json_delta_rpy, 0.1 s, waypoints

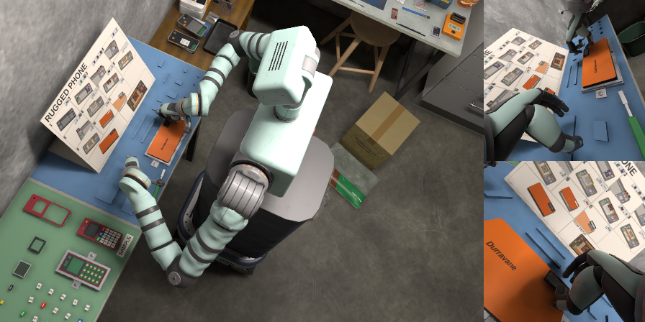R 371 -42 829, 1 0 -100, 100 0 1, 6, tips 14 26 91, 15 53 92, 5 36 62. L 375 198 863, 0 0 -100, -65 76 0, 45, tips 12 -11 104, 18 -68 106, 4 -69 106. Base. Camera 80 625 2297, -1 -40 -92, -91 -38 17

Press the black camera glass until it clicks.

{"right": {"position": {"x": -0.4, "y": 0.4, "z": 0.1}, "grip": 0.00, "thumb": {"thumb_x": 0.4, "thumb_y": 2.6, "thumb_z": 0.1}, "index": {"index_x": 0.5, "index_y": -7.7, "index_z": 0.1}, "middle": {"middle_x": 0.0, "middle_y": -0.2, "middle_z": -0.6}}, "left": {"position": {"x": 0.0, "y": -0.1, "z": 0.0}, "rotation": {"roll": 0.0, "pitch": -0.1, "yaw": -0.5}, "thumb": {"thumb_x": 0.2, "thumb_y": 0.0, "thumb_z": 0.9}, "index": {"index_x": -0.4, "index_y": -0.4, "index_z": -0.5}, "middle": {"middle_x": 0.0, "middle_y": 0.2, "middle_z": 0.0}}}
